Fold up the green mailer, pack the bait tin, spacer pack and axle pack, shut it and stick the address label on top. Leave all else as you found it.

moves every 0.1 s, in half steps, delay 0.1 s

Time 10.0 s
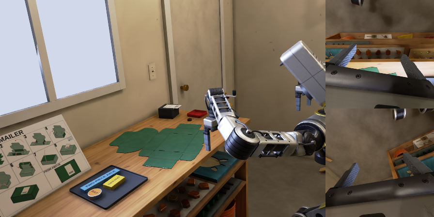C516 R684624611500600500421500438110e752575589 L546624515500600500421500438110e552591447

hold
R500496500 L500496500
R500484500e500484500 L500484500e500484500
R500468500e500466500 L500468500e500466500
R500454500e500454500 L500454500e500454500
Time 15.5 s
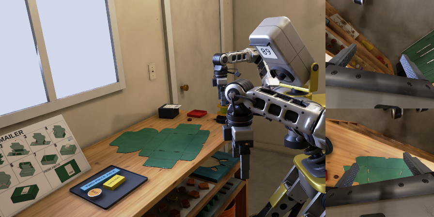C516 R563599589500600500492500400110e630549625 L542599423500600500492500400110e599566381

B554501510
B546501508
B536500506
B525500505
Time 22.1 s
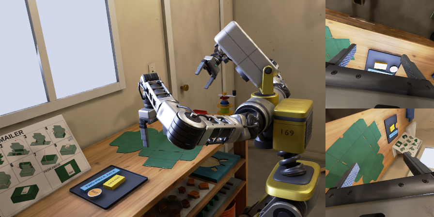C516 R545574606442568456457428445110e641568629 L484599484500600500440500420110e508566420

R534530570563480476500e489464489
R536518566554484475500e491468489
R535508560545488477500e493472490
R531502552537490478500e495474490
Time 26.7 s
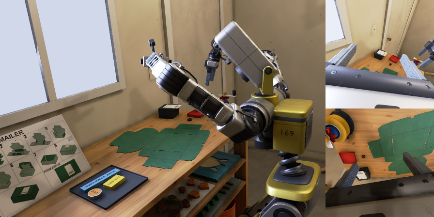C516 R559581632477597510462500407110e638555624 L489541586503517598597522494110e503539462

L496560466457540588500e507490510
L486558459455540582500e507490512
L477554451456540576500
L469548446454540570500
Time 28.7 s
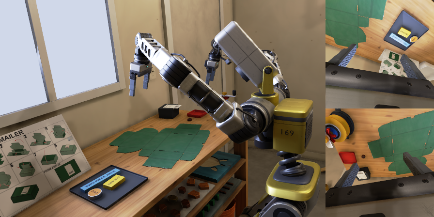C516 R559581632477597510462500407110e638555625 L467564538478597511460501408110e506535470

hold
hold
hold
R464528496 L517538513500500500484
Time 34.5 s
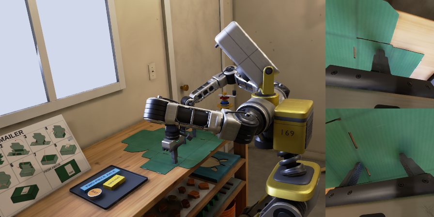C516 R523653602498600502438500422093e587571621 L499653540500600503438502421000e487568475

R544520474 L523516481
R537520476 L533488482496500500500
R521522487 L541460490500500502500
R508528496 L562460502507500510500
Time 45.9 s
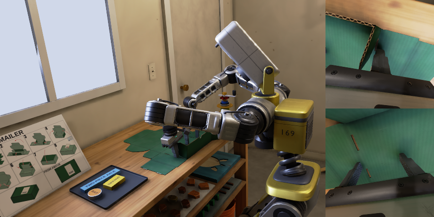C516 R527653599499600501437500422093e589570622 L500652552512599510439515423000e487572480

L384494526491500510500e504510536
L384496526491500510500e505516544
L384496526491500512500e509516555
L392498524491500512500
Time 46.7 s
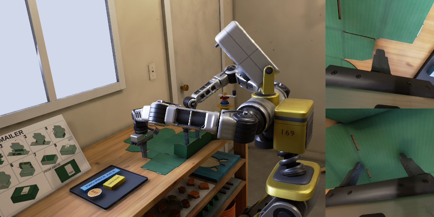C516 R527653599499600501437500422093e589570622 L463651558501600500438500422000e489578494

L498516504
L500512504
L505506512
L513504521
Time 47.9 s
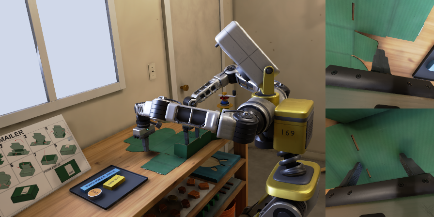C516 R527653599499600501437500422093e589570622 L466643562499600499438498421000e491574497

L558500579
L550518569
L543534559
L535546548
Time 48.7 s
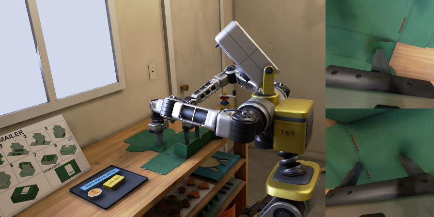C516 R527653599499600501437500422093e589570622 L483648583500600500438500422000e501580516

hold
L496506502
L490478493e497474490
L479448481
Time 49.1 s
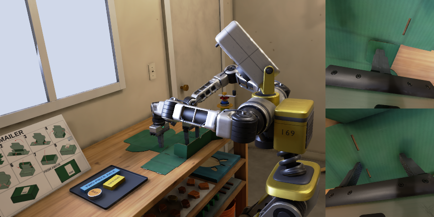C516 R527653599499600501437500422093e589570622 L484652584500600500438500422000e501582517

L462436460
L453450441
L462476432
R504528500 L484496433
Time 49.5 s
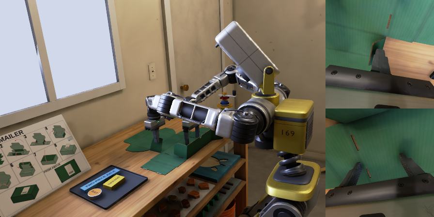C516 R527653599499600501437500422093e589570622 L477640576500600500438500422000e497573508

R506494500 L522512437
R510452499500496498464e520468501 L555518443
R516424497e530454502 L576518468
R528422494500498502460e538456504 L578516498500500500535
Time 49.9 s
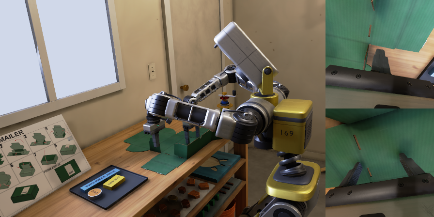C516 R527652599500600500437500422093e591568622 L478641564500600500438500422000e491568493

R536436494498500500463e544464506 L576522530
R542444492498500500460 L573522548498500500540
R549452485500500506481 L565522554500500498540
R559462477497502512500 L553526551500500498540
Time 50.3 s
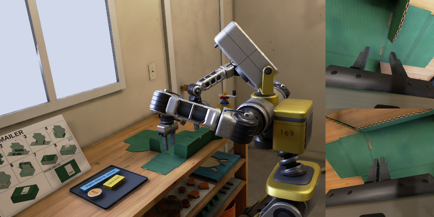C516 R535635598499600500438500421000e600560623 L497645567499600500438499422052e493567498

R570476466495502518500 L532530534500500500519e518514541
R576490458493502522500 L513532515
R570512458493502520500 L502528502
R558530463495500514500e557518511 L500522500
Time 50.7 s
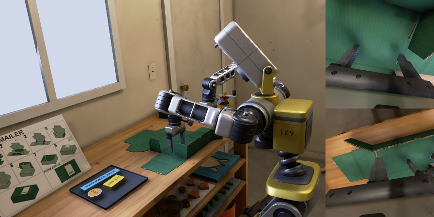C516 R549629591486599497438489422000e618558627 L504651574500600499438499422094e497570507

R533526478498500508500 L498516500
L500516500
R500502500 L498522498
L500530498
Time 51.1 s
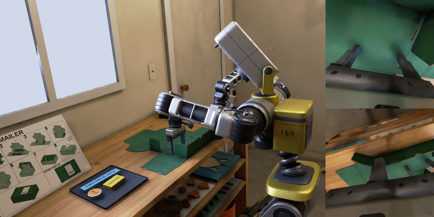C516 R557633586479598495439483423000e626561628 L504653574500600500438500422094e497572507

L500536498
L500542498
hold
hold
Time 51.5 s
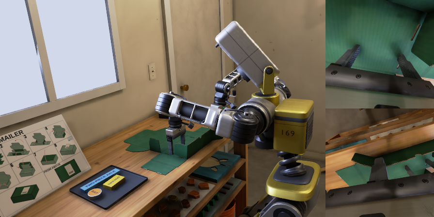C516 R557633586479598495439483423000e626561628 L504653574499600501438500422094e497572508

hold
hold
R496502504
R494504506
R494504506
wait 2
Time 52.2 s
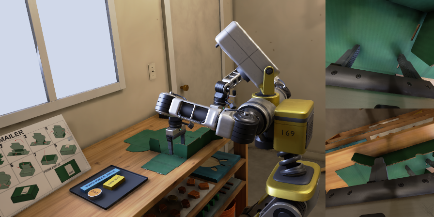C516 R557633586479598495439483423000e625561628 L504653574499600500438500422094e497572508

R498542504498500498500
R500578508
R507580520498498498500e499548516
R516558535e529552516
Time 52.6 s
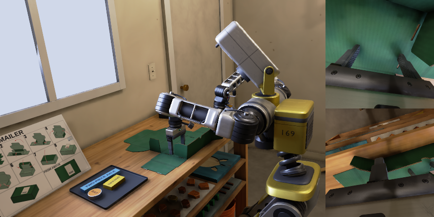C516 R557641586480598495439483423000e623564629 L504653574499600500438500422094e497572508

R527536554e563556512
R528518566e572546502
R504508564498500498500
R475506553498500496500
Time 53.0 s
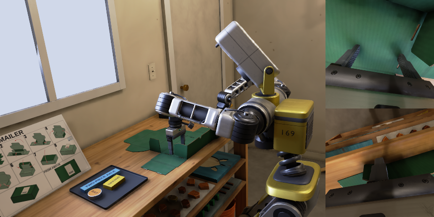C516 R562649596480598494439483422000e634575632 L504653574499600500438500422094e497572508

R454504541496500492500
R442500533493498490500
R433500516493498490500
R426500496493498490500
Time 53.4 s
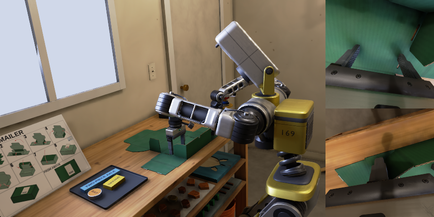C516 R555650605485598491439484423000e628575632 L504653574499600500438500422094e497572508

R433502476492498492500
R444504465492498492500
R462508456492498492500e437496486
R475510452492498494500
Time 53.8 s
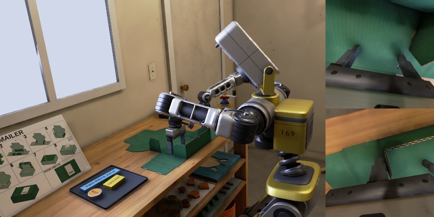C516 R542650601492599486439484422000e611574631 L504653574499600500438500422094e497572508

R491510453496500496500
R500510458
R504510468
R505510480
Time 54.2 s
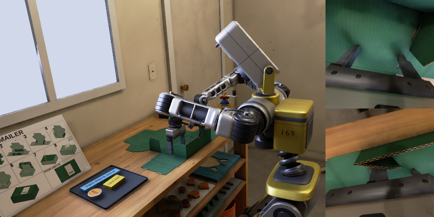C516 R540651591496598483439484423000e604573629 L504653574499600500438500422094e497572508

R503506490
R500504498
hold
hold
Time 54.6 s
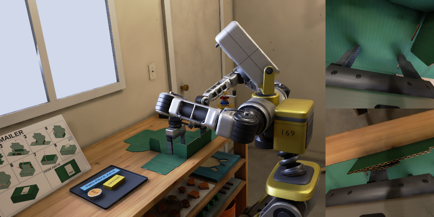C516 R541652588495598483439484423000e603573628 L504653574499600500438500422094e497572508

hold
hold
R498504504
hold
hold
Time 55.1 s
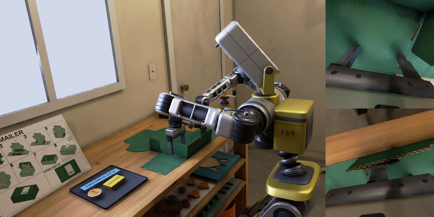C516 R541652588495598483439484423000e603573628 L504653574499600500438500422094e497572508

hold
R491504520
R488506537
R495506556500500502500
R504504564502500504500
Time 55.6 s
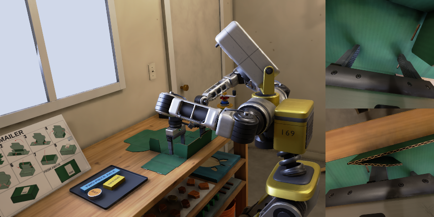C516 R540652591495598483439484423000e604574629 L504653574499600500438500422094e497572508

R516500571504500502500e543500510
R518498575504500498500e536492506
R493496590508502496500e508494500
R464496602512500495500
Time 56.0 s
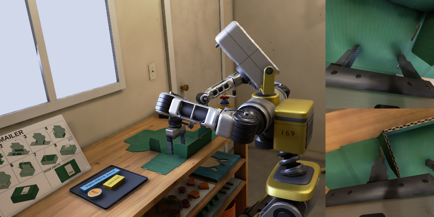C516 R542652603494599485439484422000e612574631 L504653574499600500438500422094e497572508

R450496607512500493500
R448496607512500493500
R446496607512500495500
R448498601512500495500
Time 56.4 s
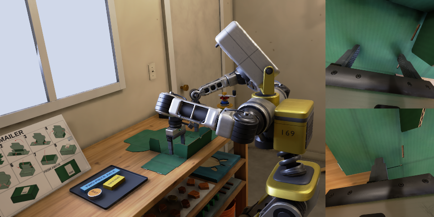C516 R535650627498600494438494422000e604575629 L504653574499600500438500422094e497572508

R466514564508500496500
R485528525
R496530506
R498522502
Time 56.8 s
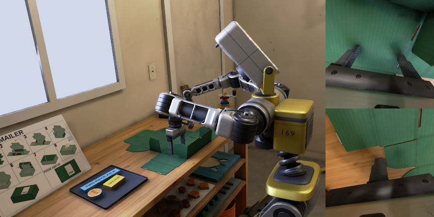C516 R528651641501600499438500421000e596579627 L504653574499600500438500422094e497572508

R498518502
R496512502
R488508493
R483506485
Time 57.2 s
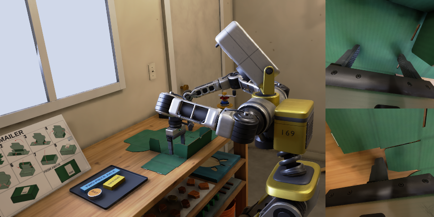C516 R528654641500600500438500421000e595580627 L504653574499600500438500422094e497572508

R485498485
R490490493
R488476491
R485464487e496474494
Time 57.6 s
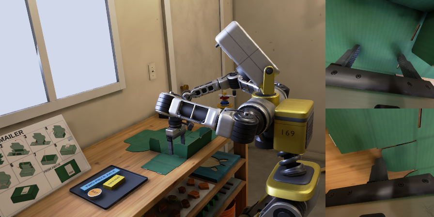C516 R527653639501600501438501422000e594580626 L504653574500600500438500422094e497572508

R479454479
R470448468
R455456449
R444472435
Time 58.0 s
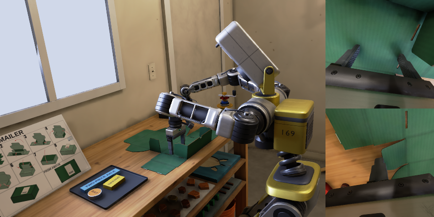C516 R525643637501600501438501422000e593574625 L504653574499600500438500422094e497572508

R436500426
R444520435
R453536445 L498542498
R460546458
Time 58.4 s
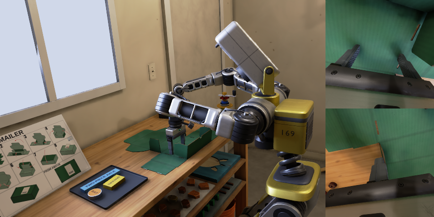C516 R514640622501600500438500421000e584573619 L504653574499600500438500422094e497572508

R472548470
R481546481
R488540491
R492532496
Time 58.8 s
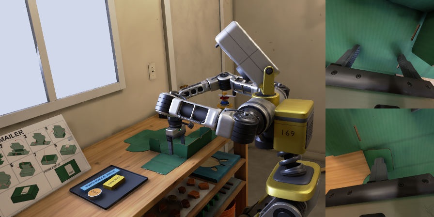C516 R508649615500600500438500422000e577578615 L504653574500600500438500422094e497572508

R494520500
R496512502
hold
hold
R503478512
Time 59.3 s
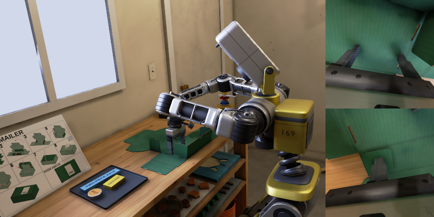C516 R507652614500600500438500422000e577580615 L504653574499600500438500422094e497572508

R515448525e521460511
R531436548e539454522
R541452562e546472529
R524482569502500500500
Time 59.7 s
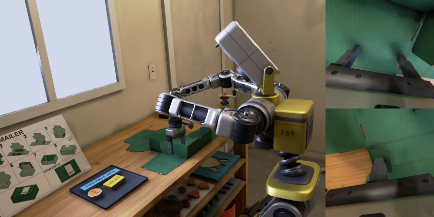C516 R511643619500600500438500421000e581574617 L504653574500600500438500422094e497572508

R498510568504500504500
R469526558507500510500
R447530545511500515500
R445524515511500513500
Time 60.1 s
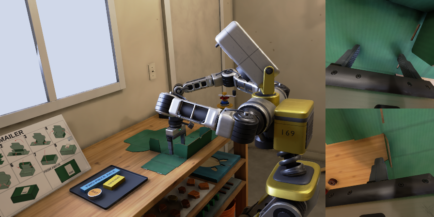C516 R512642632496600503438500421000e584575620 L504653574500600500438500422094e497572508

R457518490508500508500
R481510483
R505506486502500502500
R515494491509502511500
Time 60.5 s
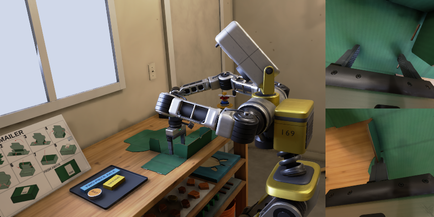C516 R504645632489599509438500421000e580578617 L504653574500600500438500422094e497572508

R519486487517500521500
R525480481521500525500
R529478478521500525500e563450520
R534480472517500523500e555456513
